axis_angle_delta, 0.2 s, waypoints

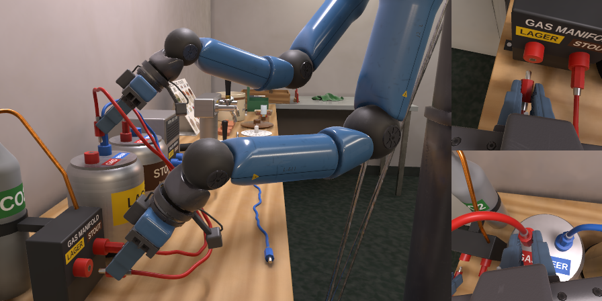R 661 222 270, 69 25 -68, 34 -94 0, 17. L 559 434 84, 64 1 -77, 2 -100 0, 17. Base. Camera 331 954 410, 11 -96 -25, -99 -11 0

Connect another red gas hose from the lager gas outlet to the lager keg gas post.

right position: 0.8 0.3 -0.3; rotation: 0.99 0.14 0.00 0.5; gripper: 0.0
left position: 0.2 -0.1 -0.1; rotation: -0.01 0.01 -1.00 1.0; gripper: 0.0
base: 0.0 0.0 0.0
